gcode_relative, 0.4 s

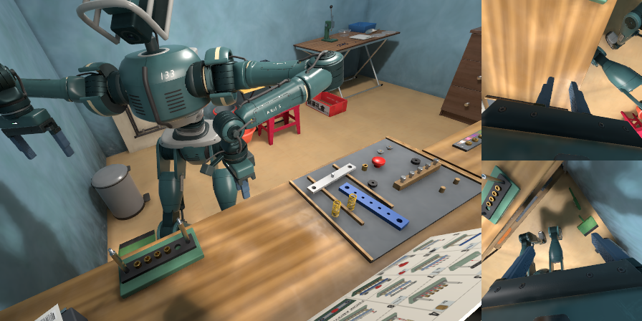R 329 -255 310, 0 0 -100, 0 -100 0, 110. L 344 270 150, -2 3 -100, -87 -50 0, 30. Base. Camera 826 359 623, -79 -13 -60, -7 99 -13

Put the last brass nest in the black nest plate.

T2 G91 G1 X-43.5 Y82.7 Z-15.0 A0.4 B0.7 C0.0 S30.5
